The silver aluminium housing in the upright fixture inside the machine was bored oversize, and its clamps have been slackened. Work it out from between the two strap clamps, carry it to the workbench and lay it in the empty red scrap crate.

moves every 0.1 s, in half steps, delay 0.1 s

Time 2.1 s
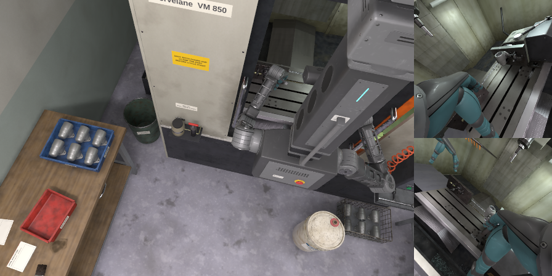C564 R713865463500600500503500600096t515488623i521606624m504606625r487607622e742851360 L632870533502600501434502425096t515512623i521394624m504394625r487393622e569868453

hold
R502508502502502500500 L505518479506494497500e477520481
R508522501504504499500 L513544446515484492500e441546454
R512542500506508499500 L515568417521478489500e412556438
R517556504508512499500 L513574409523476489500e402546437
R522568511510516497500 L506572412521478489500e415540429
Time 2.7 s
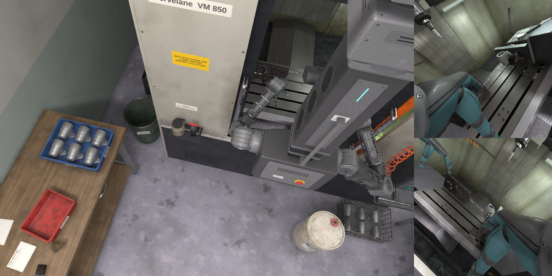C564 R716872464500600504508496600096t515488623i521606624m504606625r487607622e739854356 L634881520507599514446516418096t515512623i521394624m504394625r487393622e554877443

R524578513512518496500 L498572411519480489500e439542412
R523582519514520496500 L489572411517484490500e463546384
R520582525516522496500 L481572410515484492500
R517576534518524495500 L472572413513486494500
R512570539520526495500 L462570418513486494500
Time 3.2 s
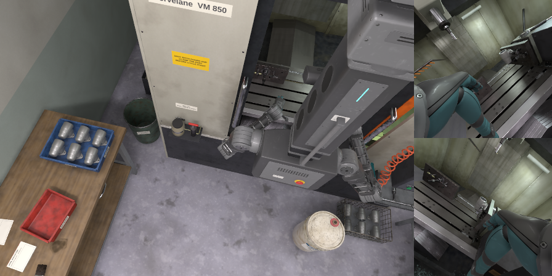C564 R721890469505599514523486596096t515488623i521606624m504606625r487607622e731862351 L632897500512595529460531414096t515512623i521394624m504394625r487393622e544885421

R504560546520526495500 L455566422511488494500
R499552553520524495500 L451566422509490495500
R495540561518524496500 L443562427508494497500
R489528566518526496500 L440560430506494497500e440472416
R482516571518526495500 L434558433504496499500
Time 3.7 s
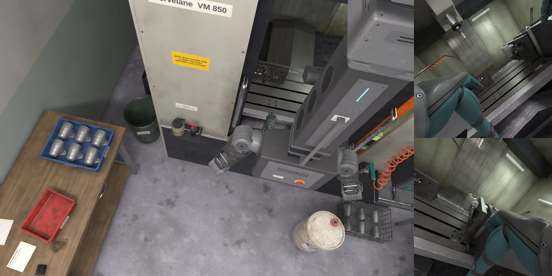C564 R722904482513595527543470585096t515488623i521606624m504606625r487607622e714877357 L620913480514591538468540414096t515512623i521394624m504394625r487393622e530884393

R478508576518524496500 L430558433504496499500
R476498574518522496500 L429554437
R477492566514520496500 L433548443
R479490551510514497500 L443538456
R485492538508510497500e483502539 L459528469e470472476
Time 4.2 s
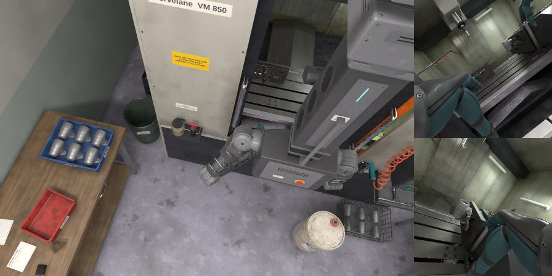C564 R716904502523590537558457570096t515488623i521606624m504606625r487607622e692886376 L601928464514591540471542414096t515512623i521394624m504394625r487393622e515872373

R493496523506506499500e503498522 L477516483
Re507498509 L491508493
L498502498
R498500498
hold
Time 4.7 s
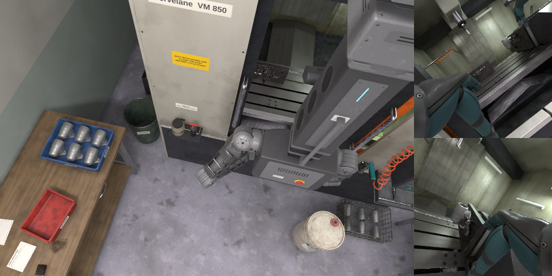C564 R715904504524589539559455567096t515488623i521606624m504606625r487607622e693886379 L598930461513591540471542414096t515512623i521394624m504394625r487393622e512870371

hold
B500500501
B500497506
B500493517
B500489529
B500484541
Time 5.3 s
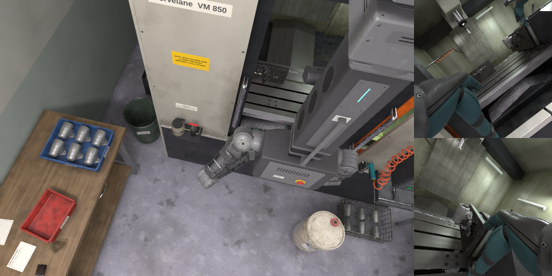C564 R714904506523589539558455568096t515488623i521606624m504606625r487607622e694886380 L598930461513591540472542414096t515512623i521394624m504394625r487393622e513870369

B499480551
B498475560
B497472568
B496469575
B494468579
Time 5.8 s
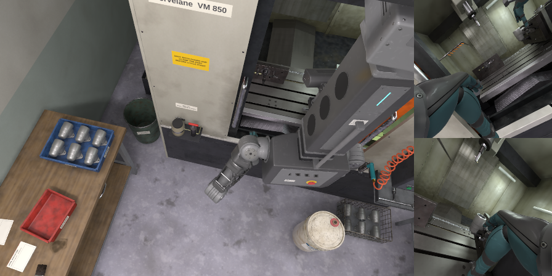C564 R698904520516589543544455578096t515488623i521606624m504606625r487607622e702886393 L593930454505591542489542410096t515512623i521394624m504394625r487393622e527870348

B492467582
B489466584
B487467584
B486469581
R500500500500500500500 B485472576
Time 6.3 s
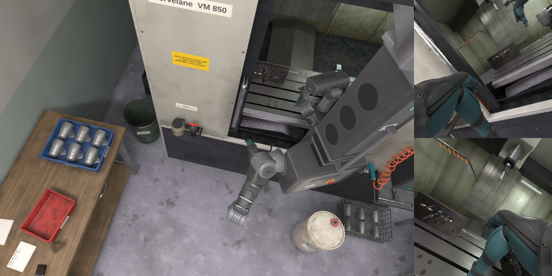C564 R667904532502589545518455588096t515488623i521606624m504606625r487607622e711886414 L588930436492591541518542411096t515512623i521394624m504394625r487393622e562870312

B485475571
B486479564
B487483555
B488487545
B491490534
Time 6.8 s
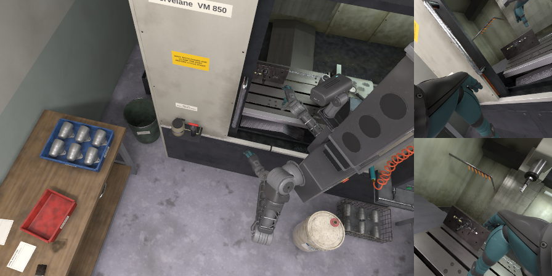C564 R642904530491589544497455589096t515488623i521606624m504606625r487607622e712886425 L587930419482591538538542418096t515512623i521394624m504394625r487393622e589870293

B494493523
B497497511
hold
hold
hold
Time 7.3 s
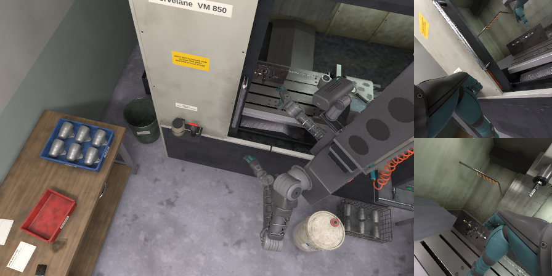C564 R636904528489589544492455589096t515488623i521606624m504606625r487607622e712886426 L588930414480591537543542420096t515512623i521394624m504394625r487393622e594870290

hold
R500500500
hold
hold
R517498511497504495500
R538494523492506491500
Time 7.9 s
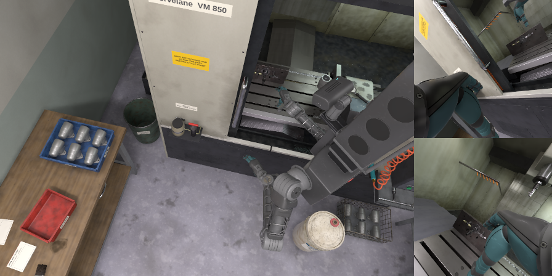C564 R636904529489589544492455589096t515488623i521606624m504606625r487607622e712886426 L588930414480591537543542420096t515512623i521394624m504394625r487393622e594870290

R560488538488510486500
R575486547485514480500
R586486553483516476500
R590484557483516476500e510480554
R593484559482518475500e509476559
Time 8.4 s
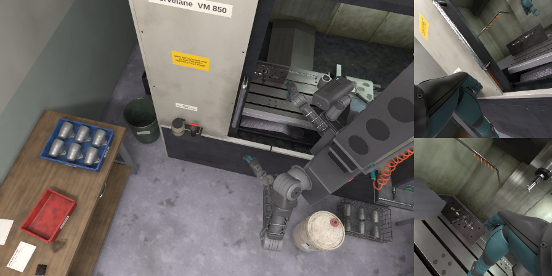C564 R657900541510594532497469595096t515488623i521606624m504606625r487607622e714883437 L588930414480591537543542420096t515512623i521394624m504394625r487393622e594870290

R593484559482518475500
R592486558480518477500
R593486557480518477500
R593486559482518475500
R593486559482516475500
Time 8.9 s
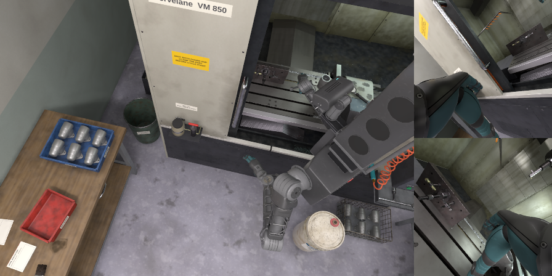C564 R680897553531594514506484598096t515488623i521606624m504606625r487607622e715877449 L588930414480591537543542420096t515512623i521394624m504394625r487393622e594870290

R593486559482516475500
R592486558483516476500
R584488555485516477500
R576490548485514480500
R561492539490510484500
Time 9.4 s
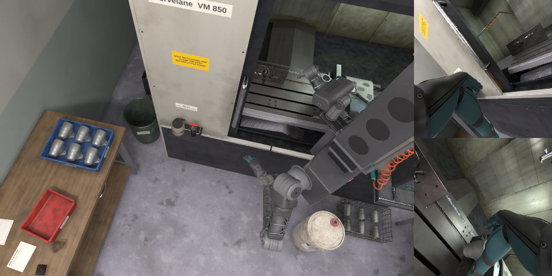C564 R703893567550586493519497598096t515488623i521606624m504606625r487607622e714866464 L588930414480591537543542420096t515512623i521394624m504394625r487393622e594870290

R544492528492508488500
R523498513
R508498506
R502500501501500498500
R500500500
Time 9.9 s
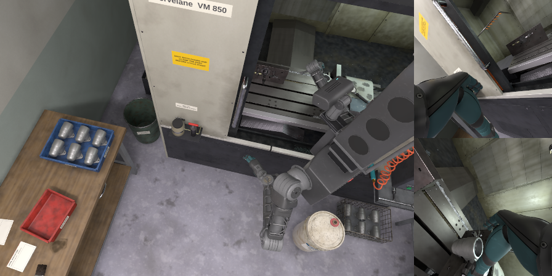C564 R712892572555582486523501597096t515488623i521606624m504606625r487607622e712860470 L588930414480591537543542420096t515512623i521394624m504394625r487393622e594870290

hold
R502504501t500505501i500495501m500495500r500495500
R512516507
R526532516t500505501i500494501m500495500r500495500
R541548523t500503501i500499500m500499500r500496500
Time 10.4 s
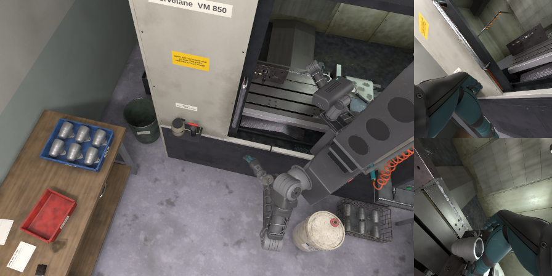C564 R713894573556582487523500597094t515493624i521601625m504602625r488602622e712860470 L588930414480591537543542420096t515512623i521394624m504394625r487393622e594870290

R551560526t500509502i500495501m500498500
R553566520t500502500i500499500m500497500
R550564512502498501500t500507501i500496501
R543556501t500514501i500492501m500495500
R538550494t500501500i500499500m500499500r500495500
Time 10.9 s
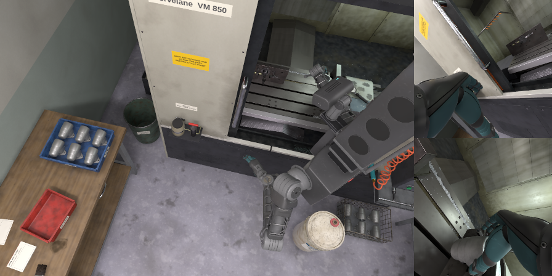C564 R726909577556582487523500597082t515500626i521596626m504598625r488599622e714858472 L588930414480591537543542420096t515512623i521394624m504394625r487393622e594870290

R532542492t500509500i500495500m500496500r500494500
R525532494t500494498i500501499m500496500
R512518497t500496498i500500499m500496500r500498500
Rt500500499i500500499m500497500
Rt501519500i500490501m500493500
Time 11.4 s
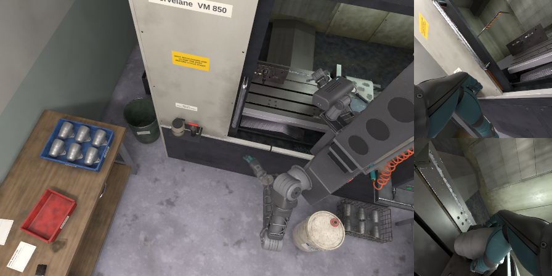C564 R732917576556582487523500597075t515503625i521592626m504592625r488593622e716859470 L588930414480591537543542420096t515512623i521394624m504394625r487393622e594870290

R500500500t500505500i500496500m500494500r500494500
Rt500497499i500490499m500488500r500488500
Ri500504499m500488500r500488500
Rt500505500i500501500m500500499r500495500
Rt501524498i500493500m500501499
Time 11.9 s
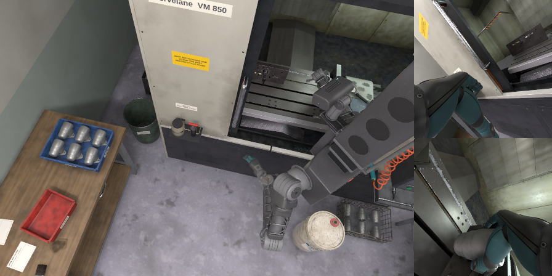C564 R732917576556582487523500597064t515505624i521586625m504581626r488581622e716859470 L588930414480591537543542420096t515512623i521394624m504394625r487393622e594870290

Rt502536495i500482499m500497499r500499500
Rt502536493i499482498m500491499r500494499
Rt502536492i499479497m500486498
hold
Rr501493499
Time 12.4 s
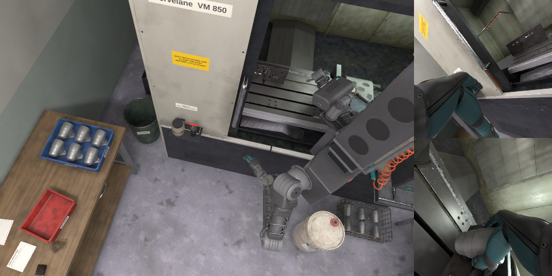C564 R732917576556582487523500597058t516511625i520584625m504584625r487583621e716859470 L588930414480591537543542420096t515512623i521394624m504394625r487393622e594870290

Rt502537491m500488498
hold
R500496500498500493500
R499492502497500488500
R497486503497500482500
R499476504498500483500
R499462507499502489500t499537491r500494500
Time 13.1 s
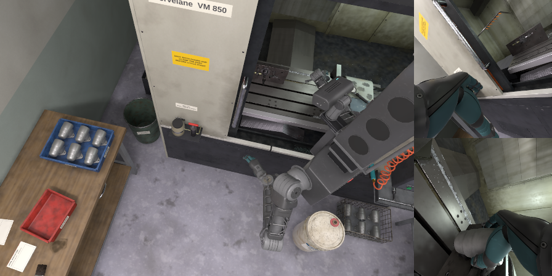C564 R732917575561578486522501597058t517511625i521584625m504584625r488582621e714858472 L588930414480591537543542420096t515512623i521394624m504394625r487393622e594870290

R499454507
R498462509
Rt497538491m501489498r500495499
R495474509
R495476506500500500500t495537491r500495499
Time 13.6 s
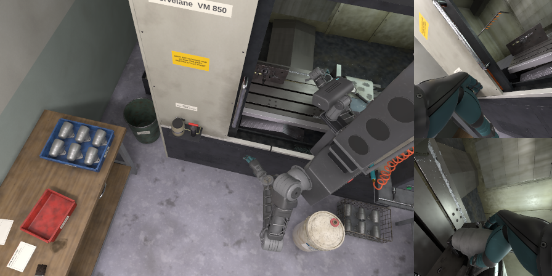C564 R732911575565575485523500597058t519511625i521584625m504583625r488579621e714857472 L588930414480591537543542420096t515512623i521394624m504394625r487393622e594870290

R495482506t499538491m500488498
hold
hold
R496506502499500504500
R497514500501500508500
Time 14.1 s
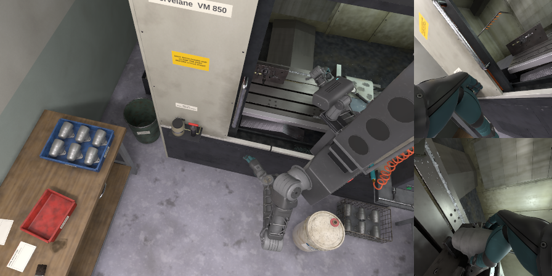C564 R732909576565574485522500597058t519511625i521584625m504583625r487579621e715857472 L588930414480591537543542420096t515512623i521394624m504394625r487393622e594870290

R498518499503502512500
R497520497503502512500
R497520497503500512500
R501528498501500511500t500529495i500485499m500491499r500496500
R503520500502500507500t500510500i500495500m500497500r500499500
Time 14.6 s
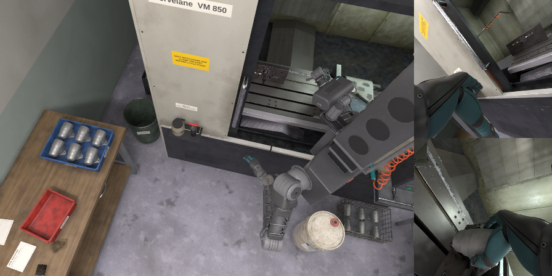C564 R732914576559580486523500597058t518511625i521584625m504584626r487579621e716859471 L588930414480591537543542420096t515512623i521394624m504394625r487393622e594870290

Rt500499500i500502500m500501500r500502500
Rt501499500i500505500m500504500r501505500
R503508497499500502500t502497500i500507500m500506500r501506500
Rt500489499i500510500m500511500r501511500
Rt498491499i500505500m500506500r500514500
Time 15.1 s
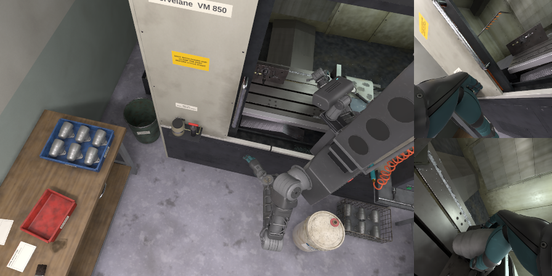C564 R732916576556582487523500597068t518506625i521589626m504588626r488584621e716859470 L588930414480591537543542420096t515512623i521394624m504394625r487393622e594870290

Rt497496500r500508500
Rt498501500
R504504498t499502500
R510506498r500499501
R510506498
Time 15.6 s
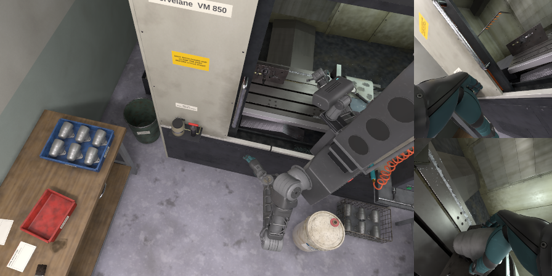C564 R733917576556582487523500597078t516500624i521593626m504593626r488594621e717859470 L588930414480591537543542420096t515512623i521394624m504394625r487393622e594870290

hold
hold
Rt499507500i500495500m500494500r500495500
Rt499513500i500489500m500488500r500489500
Rt500512500i500489500m500488500r500489500
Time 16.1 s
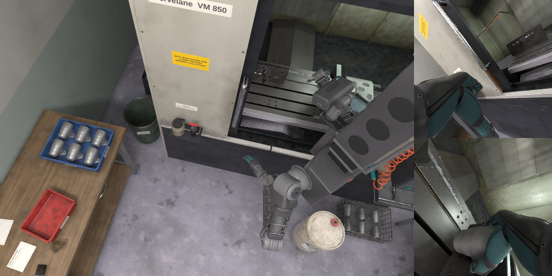C564 R733917575556582487523500597070t515504624i521590626m504589626r488590622e717859470 L588930414480591537543542420096t515512623i521394624m504394625r487393622e594870290

Rt500511500i500489500m500488500r500489500
Rt500506500i500498500m500499499r500496500
Rt501521498i500492499m501496498
Rt502535493i500485498m501493497r500496499
Rt503538492i500481498m500490498
Rt503538491i500479497m500487498
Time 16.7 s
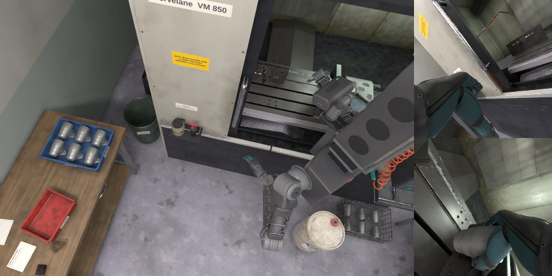C564 R734917575556582487523500597058t515511624i521584625m504583625r487582622e717859470 L588930414480591537543542420096t515512623i521394624m504394625r487393622e594870290

hold
hold
Rt502537491
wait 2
R500496500498500493500
R497492500497500485500
R497486503497500482500
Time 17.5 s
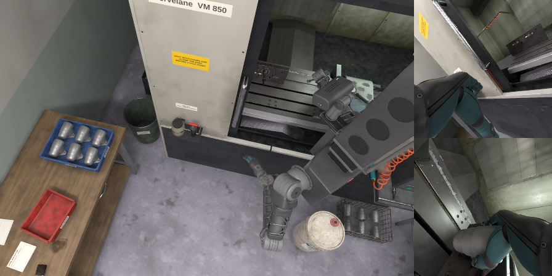C564 R734917575560579486522500597058t516511624i521584625m504583625r487582622e716859471 L588930414480591537543542420096t515512623i521394624m504394625r487393622e594870290

R496476505498500483500
R497462507499500489500
R497458507
R498468506
R497480503t499537491i499478497r501495499
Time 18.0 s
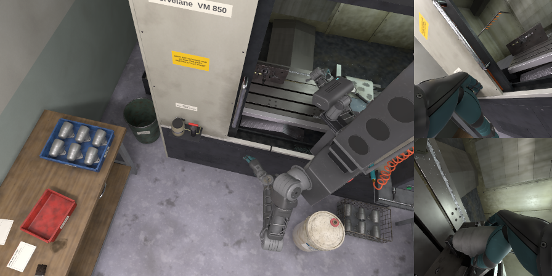C564 R733911576566574485522500598057t517511625i522584625m504582626r487582622e715858472 L588930414480591537543542420096t515512623i521394624m504394625r487393622e594870290

hold
hold
R499474502
R495452503t497537491
R485430503502500501500
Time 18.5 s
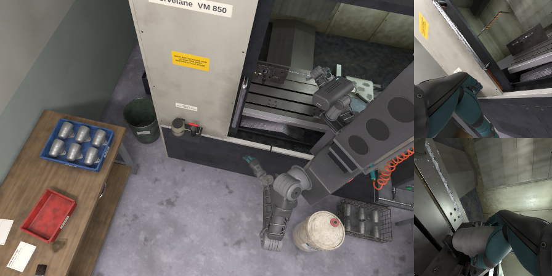C564 R733907576566574485522500597057t517511625i522584625m504582626r488582621e716858472 L588930414480591537543542420096t515512623i521394624m504394625r487393622e594870290

R471424497505498504500e517500498
R442434489508496509500e513512487
R415450481513492513500e503524480
R396468470515490517500
R396474460515490520500
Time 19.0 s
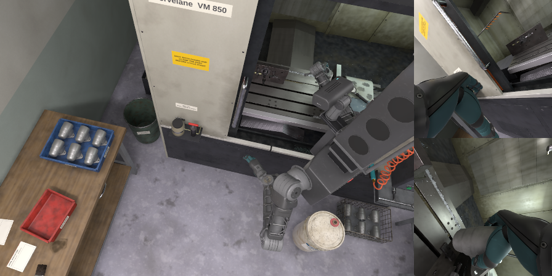C564 R719893573560579493518494598057t516511625i522584625m504583626r488582621e718860469 L588930414480591537543542420096t515512623i521394624m504394625r487393622e594871290

R402482450512492520500
R406488438509494520500
R410494430508494519500
R415496424505496519500
R419496422505496519500
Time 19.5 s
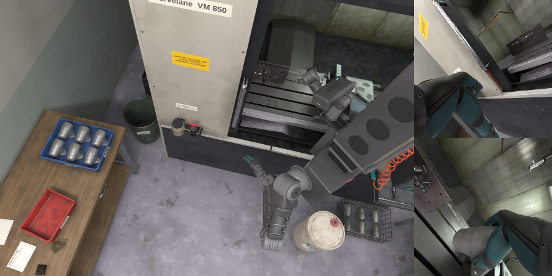C564 R694891559546589505513487598057t516511625i522584625m504583626r488582621e716870459 L588930414480591537543542420096t515512623i521394624m504394625r487393622e594871290

R417498421505496519500
R417498421503494518500e488528454
R417498421503494518500e487526456
R419498422503496518500e485526455
R419500419503496518500
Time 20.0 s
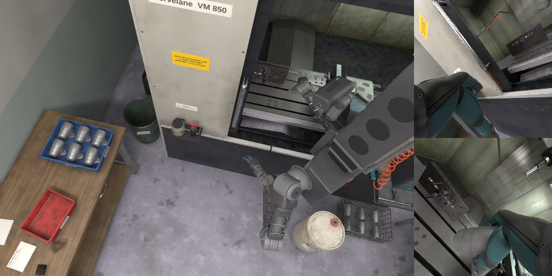C564 R672892538530595511511485598058t515511624i522583625m504583626r488582621e713879447 L588930414480591537543542420096t515512623i521394624m504394625r487393622e594870290

R419500419505496519500
R420500421505494519500
R419500422505494519500e482516455
R419498422505494519500e497508475
R419498422503496518500e499506479
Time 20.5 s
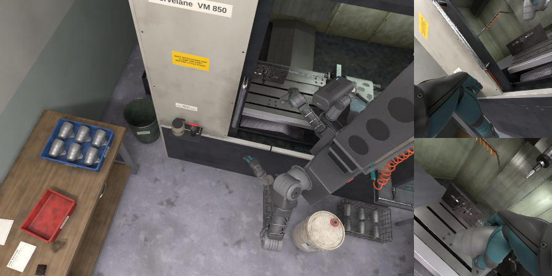C564 R651893518513598516509483598058t515511624i522583625m504583626r488583621e708884434 L588930414480591537543542420096t515512623i521394624m504394625r487393622e594870290

R420500421503496518500e500504484
R417500418503494518500e496504486
R419502419505494519500e498504496
R419500422504494521500e493502497
R419500422504494521500e489500501
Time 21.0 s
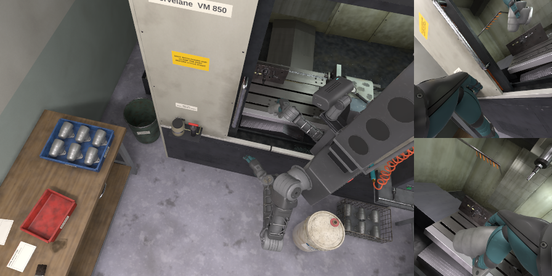C564 R627894496494598521508480598058t514510624i522583626m504583626r488583621e707886430 L588930414480591537543542420096t515512623i521394624m504394625r487393622e594871290

R419500419505494519500e483498505
R419500419503496518500e480496515
R420500421503496518500e472498503
R422500425503494518500e466504485
R429502428503494518500e466506472
